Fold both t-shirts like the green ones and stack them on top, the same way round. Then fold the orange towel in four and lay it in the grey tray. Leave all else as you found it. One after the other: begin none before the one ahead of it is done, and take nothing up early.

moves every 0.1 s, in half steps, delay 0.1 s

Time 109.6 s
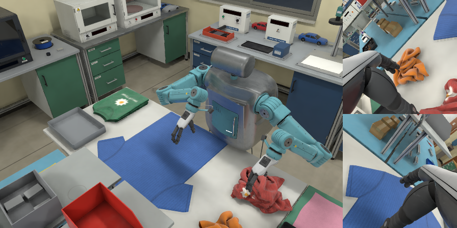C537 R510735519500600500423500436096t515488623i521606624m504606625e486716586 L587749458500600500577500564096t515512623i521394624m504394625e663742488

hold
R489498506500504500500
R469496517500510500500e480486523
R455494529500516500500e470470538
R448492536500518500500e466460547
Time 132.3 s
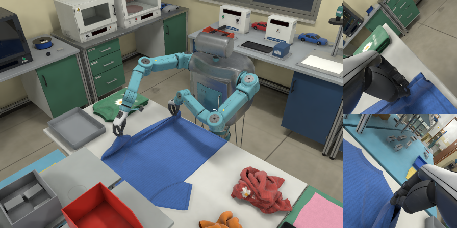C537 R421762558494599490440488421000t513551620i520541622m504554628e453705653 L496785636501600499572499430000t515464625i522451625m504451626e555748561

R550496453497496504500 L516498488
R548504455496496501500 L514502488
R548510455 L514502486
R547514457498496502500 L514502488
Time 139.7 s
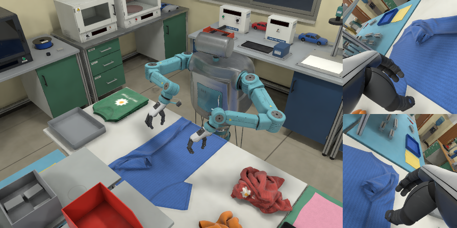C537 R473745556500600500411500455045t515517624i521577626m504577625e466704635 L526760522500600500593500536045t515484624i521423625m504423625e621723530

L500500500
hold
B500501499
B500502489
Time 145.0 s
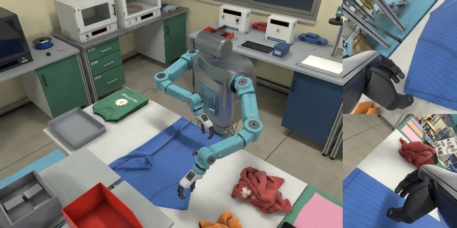C537 R545778570500600500564500423035t515522624i521572626m504572625e480727641 L510783470500600500580500560038t515479624i521427625m504427625e592729520

R553538498500490500500e540560488 L490530484498498500500
R551542500500494500500e540556490 L490528484
R548544502500494500500e539556494 L490526484500498500500
R542540501500494500500e537546496 L490522488500498500500
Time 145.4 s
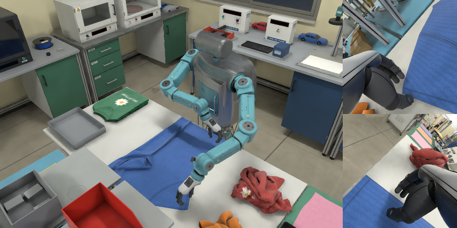C537 R557786570500600500570500428035t515522624i521572626m504572625e489739638 L508789466500600500580500561038t515479624i521427625m504427625e586732522

R538534500498494500500e535538497 L491518491
R522520501e520522499 L497510493500498500500
R508508501500500500500 L498504498
hold
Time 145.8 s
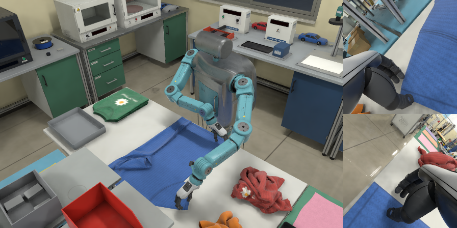C537 R564793570500600500573500431035t515522624i521572626m504572625e495747637 L507793464500600500579500562038t515479624i521427625m504427625e581734523

hold
R500504500 L500504502
R500510500 L497510504498500502500
R500514500 L497514504
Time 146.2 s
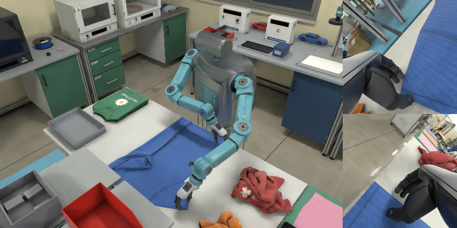C537 R564794570500600500572500431035t515522624i521572626m504572625e496747637 L507794464500600500579500562038t515479624i521427625m504427625e581734523

R500512500e507518507 L500512502
R500508500 L500508502
hold
hold
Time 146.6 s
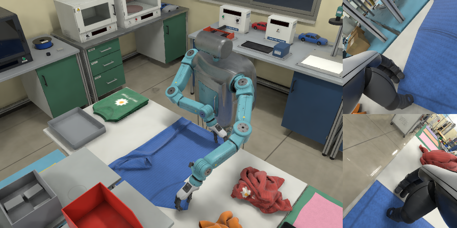C537 R564796570500600500572500431035t515522624i521572626m504572625e497750638 L506796464499600499579501562038t515479624i521427625m504427625e581735523

hold
R500500500 L500502500
R500504500 L500504500
R500508500 L500506500
R500508500 L500506500
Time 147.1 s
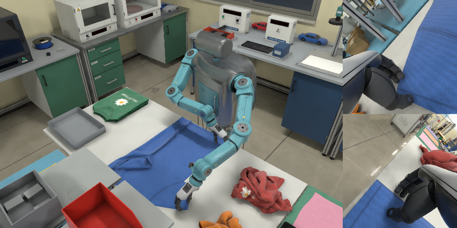C537 R564797570500600500572500431035t515522624i521572626m504572625e497750638 L506796464499600499579501562038t515479624i521427625m504427625e581735524

R498510500t501500500 L500508500
R498510500
hold
Lt500501501
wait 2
Rt501504500i500494500m500495500 L498508500t500496500i500504500m500504500
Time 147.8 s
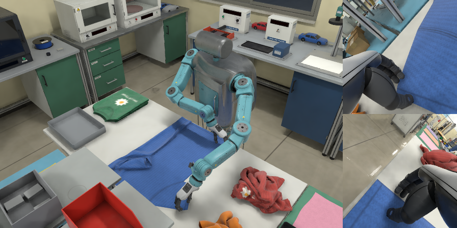C537 R564797570500600500572500431035t515522624i521572626m504572625e497750638 L506796464499600499578501562038t515479624i521427625m504427625e580735524

R496508501 L498508498t500495500
R493508505i500494500m500495500 L496508497i500504500m500504500
R493508505t501504500i500494500m500495500 L497508495t501495500i500504500m500504500
R493508503t500503501i500494500m500495500 L497508495t501495500i500504500m500504500
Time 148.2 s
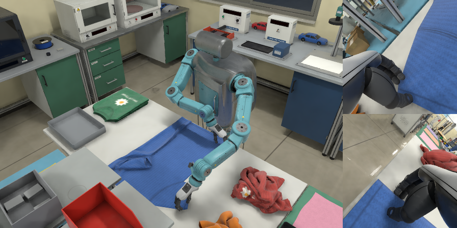C537 R564797571500600500572500431028t515524624i521566626m504568625e496750638 L506796464500600500579501562032t514477625i521430625m504430625e579735524

R493508503t500503501i500494500m500495500 L497508495t501495500i500504500m500504500
R493508505t500503501i500494500m500495500 L497508495t501494500i500505500m500504500
R493508505t500504500i500494500m500495500 L496508497t500494500m500504500
R493508505t501504500i500493500m500494500 L496508497t500494500i500505500m500504500
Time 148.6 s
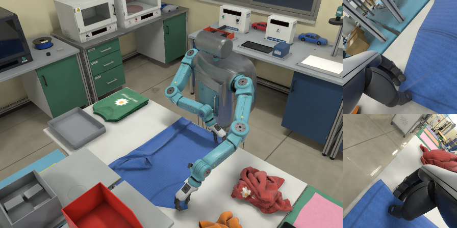C537 R563797572500600500572500431016t515529624i521560626m504562626e495750639 L505796463499600500579501562023t515473625i521435625m504435625e577735524

R493508505t501505500i500493500m500494500 L497508495t500494499i500505500m500504500
R493508505i500493499m500494500 L497508495t501494499i500505500m500504500
R493510503t500504500i500492498m500494499 L497508495t500494500i500505500m500504500
R495510503t500504500m500494499 Li500505500m500505500
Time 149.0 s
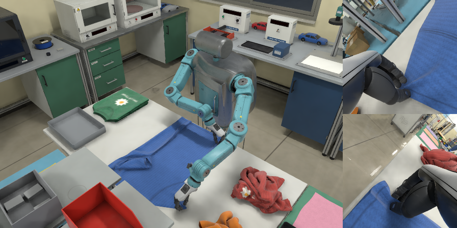C537 R562797573500600500572500431004t515535624i521553626m504556626e494750640 L504796463499600500579501562012t515467624i521440625m504440625e575735525

R495508503t500504500i500496499m500494500 L499508496t500496500i500505500m500505500
Rt500499500i499497499m500494500 L499508496t500494500i500506500m500505500
Rt501502500i499496499m500498499 Lt500494500i500506500m500505500
Rt502512496i498489496m500496497 Lt500494499i500506499m500505500
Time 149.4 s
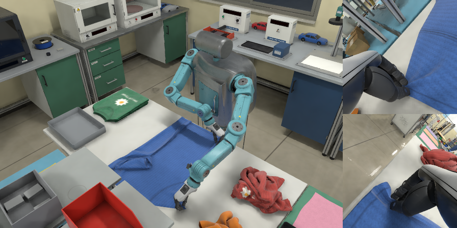C537 R562796573500600500572500431000t514536625i522552626m504551627e494750641 L504796462499600499578501562003t515463625i521446626m504445625e574735525

R498510500t503523492i498483493m501493495 Lt500498499i500506498m500506500
R498510500t504529488i497479490m501490494 Li500506498m500507499
Rt504528488 Lt501490497m500503498
Lt502479493i498511495m501505496
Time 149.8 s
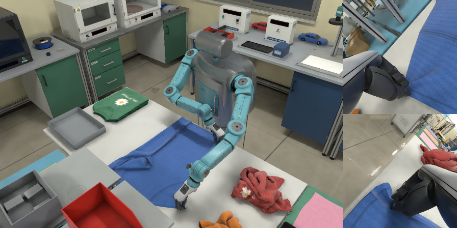C537 R562797573500600500572500431000t514537625i520550626m504550625e494750641 L503796462499600499579501562001t515464626i522449626m504449627e574735525

Lt503470488i497517492m501507494
Lt503468486i497519491m501509494
Li498519491
hold
Lt503469487
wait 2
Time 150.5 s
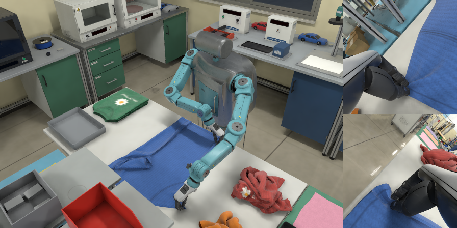C537 R562797573500600500572500431000t514537624i522550626m504550625e494750641 L503796462499600499579501562000t515462625i521449626m504447626e574735525

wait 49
R498500502498500498500 L500482500
R496490501 L497456504498502502500
R495484503497500495500 L493442507497504504500
R497482506495500495500 L490442513497504506500
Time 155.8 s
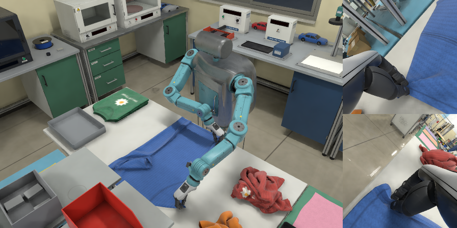C537 R561796573501600499572499431000t514537624i522550626m504550625e493751641 L503792462499600499579502561000t515462625i521448626m504447626e577733524

R495482505495500495500 L483442516497504506500
R493482505497500495500 L481444517497504506500
R493484507497500495500 L478448523497504504500
R492484509497500495500 L474450526497504506500
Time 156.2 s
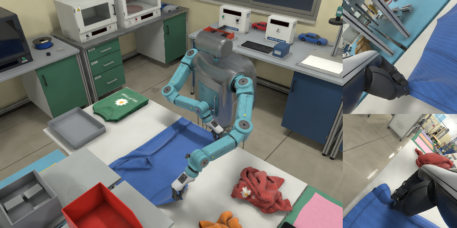C537 R560792574504600496572494431000t514537624i522550626m504550625e490750643 L500780466495600497581506559000t515462625i521448626m504447626e581730522

R490484511497500495500 L469452529499504506500
R490486511497500495500 L466454533499504506500
R488488510497500495500 L462456536497504504500
R488488512497498495500 L461460540497504504500e488484500
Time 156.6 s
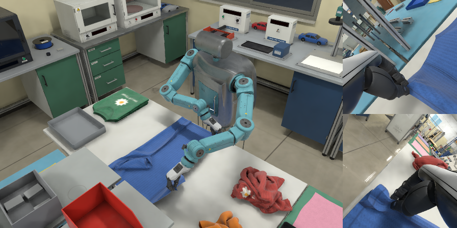C537 R558788576508599493572490431000t514537624i522550626m504550625e487751646 L493769472491599495582510557000t515462625i521448626m504447626e581727521

R486488512497500495500 L457464542497506506500e486484500
R488488512495500495500 L457468544497504506500
R486490514 L452472545497504506500
R486492514496500497500 L452474547497504506500
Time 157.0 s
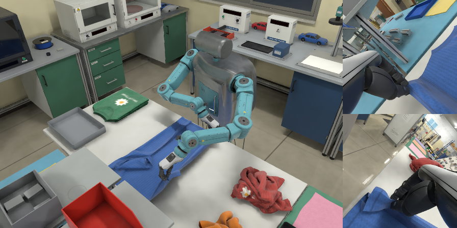C537 R556786579511599490571485432000t514537624i522550626m504550625e483751650 L484761480487599493583514554000t515462625i521448626m504447626e578724522

R485494516497500495500 L450478549497504506500
R486496514497500495500 L452484547499504504500
R491496509 L469492529500502502500
L490498511
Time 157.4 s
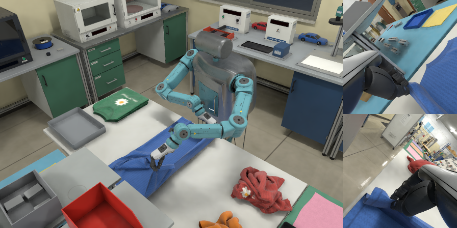C537 R553784582514598487571481432000t514537624i522550626m504550625e480752655 L474756491484598492584518551000t515462625i521448626m504447626e572723523

L500502500500500502500
hold
hold
hold
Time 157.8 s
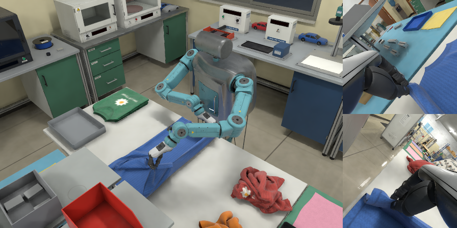C537 R552784582514598487571481432000t514537624i522550626m504550625e479752655 L472756492483598491584519551000t515462625i521448626m504447626e571724524

hold
hold
hold
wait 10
Lm500505498
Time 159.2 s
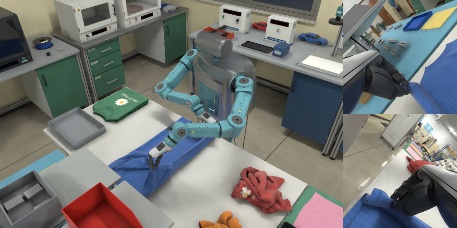C537 R552784582514598487571481432000t514537624i522550626m504550625e479752655 L472756492483598491584519551000t515461625i521448626m504452623e571724524

hold
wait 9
R493496507496500497500 L480492523498502502500
R488492514495500495500 L459484544497504504500
R483492518495500495500 L444488556497506506500
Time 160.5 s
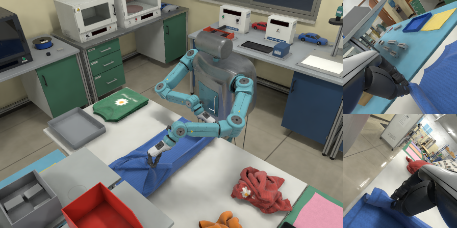C537 R552783583515598485571479432000t514537624i522550625m504550625e479752656 L469755495482598491584520550000t515461625i521448626m504453623e570724524

R483496516495500495500 L445498552497504506500
R486502514497500495500 L449506551497504506500e463500518
R485504516497500495500 L449510551497504506500
R485504516497500495500 L450514549497504506500
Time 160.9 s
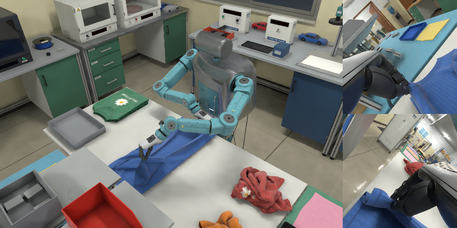C537 R548783586518597482570475433000t514537624i522550625m504550625e475753662 L458755506478597490585524546000t515461625i521448626m504453623e562724528

R483506516497500495500 L452522549497504506500
R484508514497500495500 L454524547497504506500
R488508514497500495500 L454528545497504506500
R488510512496500497500 L457530542497504506500
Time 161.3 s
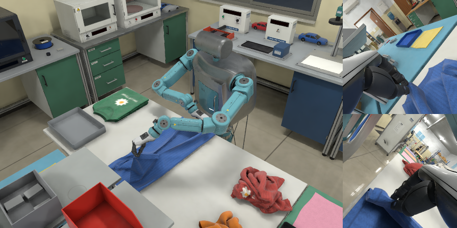C537 R545784589521596480569470434000t514537624i522550625m504550625e473755669 L447759516474596488585529543000t515461625i521448626m504453623e554726533

R486510512494500497500 L459534540497504506500
R488512512495500495500 L464540537497504506500
R490514511497500495500 L466542535497504506500
R491514509497498495500 L469546529495504505500
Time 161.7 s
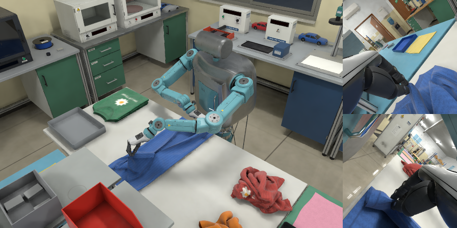C537 R542786591524594476568466435000t514537624i522550625m504550625e472756675 L438767525470594487586533540000t515461625i521448626m504453623e548731539

R491514509497500495500 L472548526495504505500e479518527
R493516507497500495500 L476552524497504506500e484520526
R493518507497500495500 L480552521497504508500e486524526
R495516505495500495500 L485554518497504506500e487528530
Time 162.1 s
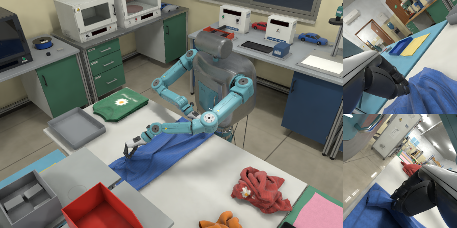C537 R541789593527593474567462436000t514537624i522550625m504550625e472758679 L433778530466593486585537537000t515461625i521448626m504453623e543735545

R495518503 L488556512497504506500e489528531
R495518503496500497500 L491558509497504506500e489528529
R498518502497500495500 L495554505497504506500
L499534504
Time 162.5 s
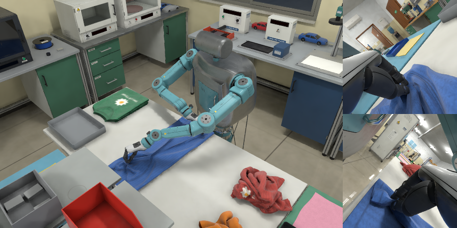C537 R540793594530591471566458437000t514537624i522550625m504550625e472759683 L430790533462591485585541533000t515461625i521447626m504453623e540741552

R500504500498500500500
L500502500
hold
hold
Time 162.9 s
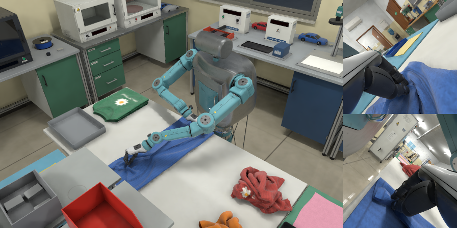C537 R540794594531590470566457438000t514537624i522550625m504550625e472760684 L430792533461591485585542532000t515460625i521447626m504453623e540743554

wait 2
R500500500502500500500 L503500496
R500498500506500503500t503519493i498489495m500497498 L505498493502498500500t502481492i499512495m500498500
R500498498507500505500t502500498i499509501m500511500 L508498491t500502498i500494499m500484502
R500496498507500507500t501486500i500520500m500521501 L508498489t500518499i501481499m500476502
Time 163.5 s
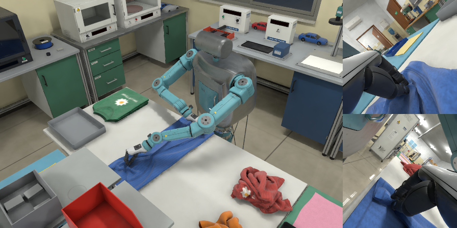C537 R540794594529592472566460437000t514537624i523550626m504551625e472760683 L431792532461591485584542533000t515460625i520447626m504452623e541743553

R502496500509500509500t501482501i500522500m500519500 L508500491t500522500i501479500
R500496502510500512500t501482501i499519499m500515500 L507498493t500521501i500481500m500485501
R495498503514500514500t500492500i499508499m500506499 L507498495t500513500i500492500
R493500505516500517500t500498500i499501500m500502500 L505498497
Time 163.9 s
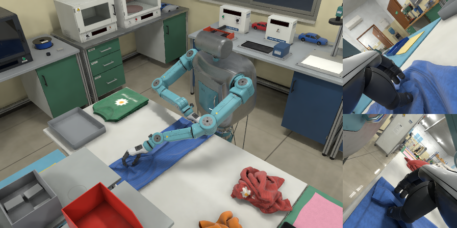C537 R539793594522595479569470434036t515521625i522573625m504572625e472758679 L432792530461591485584542534037t515479624i521426626m504428625e542744551

R491502509518500517500t500501500 L502498498t500506500i500501500
R486502512516500517500 L500494498
R483500518516500515500 L500490498t499503500
R483500518514500512500e487474490 L502488498
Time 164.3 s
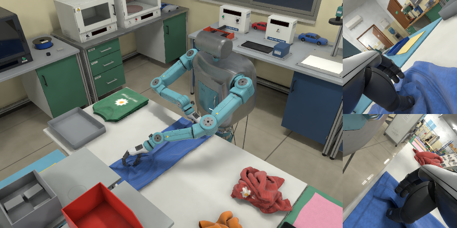C537 R537794597510599490571486431036t515521624i521572626m504573625e471754674 L433791530461591485584542534043t516484624i521426626m504426625e543743550

R488500512 L502492498t499500500
Lt500498500
R498502502500500502500 Lt500496500
hold
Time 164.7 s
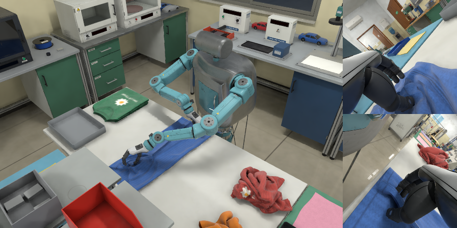C537 R534794599506600495572493431036t515521624i521572626m504573625e469751673 L433789530461591485584542534043t515484624i521426626m504426625e544743549

hold
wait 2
R498500502 L500498500
R485498516502500500500 L506484501500498498500
R469496529504500503500 L512468502501498494500
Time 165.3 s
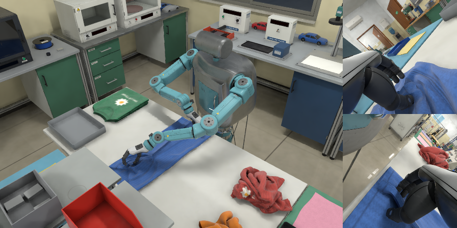C537 R534794600505600495572493431036t515521624i521572626m504573625e469751673 L433789530461591485584542534040t515481624i521426626m504426625e544743549

R454492535504504503500 L517456505501496492500
R446488536502512502500 L522452503503496492500
R432476532500520500500 L526452504503494492500
R419466526498526500500 L532454505504494490500e519474471
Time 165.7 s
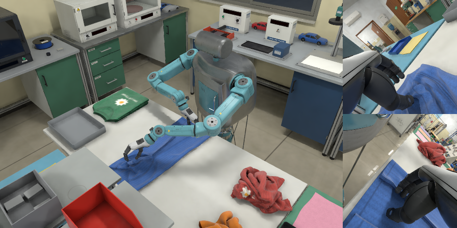C537 R523792607503600497568495427036t515521624i521572626m504573625e465748683 L437780530466593485585537537040t515481624i521426626m504426625e547739544

R410456516498528498500 L536454504504494490500e521472469
R409452510496530497500 L542456503503496492500
R417456499496532497500 L546456503505496493500
R430464493496534497500 L550454504505494493500
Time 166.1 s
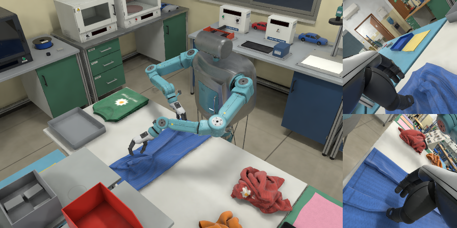C537 R504782610504600493550492414036t515521624i521572626m504573625e461741697 L446770531472595486586531541040t515481624i521426626m504426625e552735537

R439468488496536499500 L554454505506494491500
R445472487496538501500 L558456503506494491500
R450474486498538502500 L562458502504494490500
R450474484498538500500 L564458502504494490500
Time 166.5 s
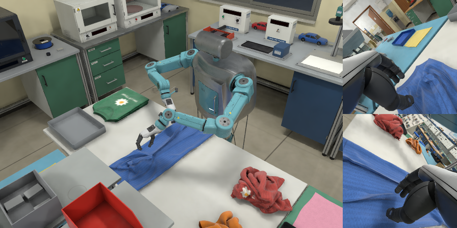C537 R492776607502599490526489404036t515521624i521572626m504573625e460738703 L458761532478597488585525546040t515481624i521426626m504426625e559731531

R452476482496536501500 L568462503506494491500e541474474
R458480485496536501500 L570466503505494493500e543474474
R462482484496536501500e497494493 L571470501505494493500
R466484484496534501500 L571474501506494491500
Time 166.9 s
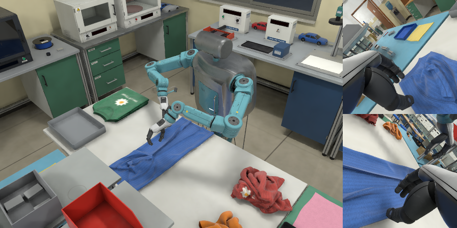C537 R482771604499599487499487401036t515521624i521572626m504573625e459737703 L473753533484598490584519550040t515481624i521426626m504426625e568726525

R470486485496532501500 L571478501506496491500
R474490486496530499500 L569484501503496492500
R478494486498528500500 L565486500503496494500
R482496487498526502500 L561490500503496494500
